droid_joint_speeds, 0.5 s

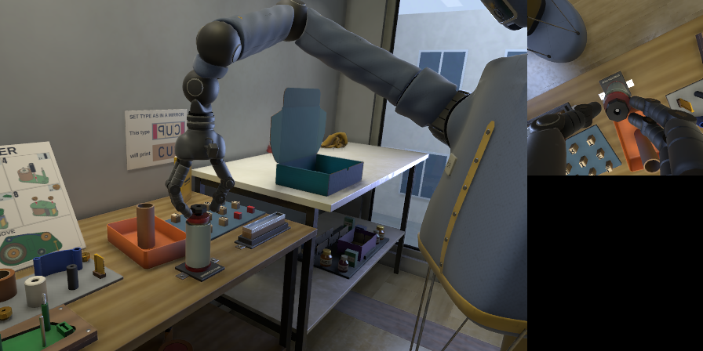R joints 120 20 -112 108 -70 23 144, 697 -2 160, 0 0 -100, 84 54 0, 45, tips 0 -34 176, 15 33 178, -15 33 178. Torso joints 477. Camera 460 764 438, 12 -96 -25, -99 -13 5

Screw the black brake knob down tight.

[0.11, -0.05, -0.17, 0.00, 0.16, 0.07, -1.83, 0.71, 0.000, 0.000, 0.000, 0.000, 0.000, 0.000, 0.000, 0.000, 0.000, -0.001]
